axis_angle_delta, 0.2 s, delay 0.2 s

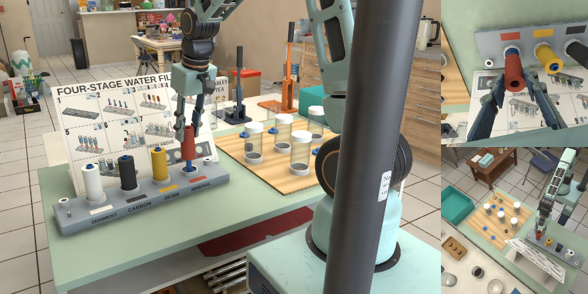R 517 83 154, 25 6 -97, -25 97 0, 36. Base. Camera -300 415 483, 81 -43 -39, -47 -88 -2

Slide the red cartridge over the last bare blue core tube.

position: -0.1 0.0 -3.7; rotation: 0.33 -0.85 -0.41 0.1; gripper: 2.7
